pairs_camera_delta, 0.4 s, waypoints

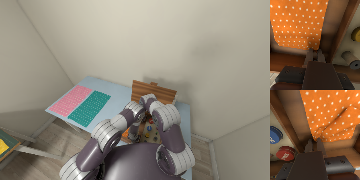R 65 316 957, 6 57 82, -93 -26 25, 17. L -11 458 822, 0 69 72, 93 27 -25, 17. Base. Camera 936, 0 -69 -72

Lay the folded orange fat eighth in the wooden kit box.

R: position x=+8 y=+1 z=-4 rotation rx=+0.0 ry=+0.1 rz=-0.1 | L: position x=+9 y=+0 z=-5 rotation rx=+0.0 ry=+0.1 rz=+0.0 | base forward=+0 left=+0 turn_left=+0.0
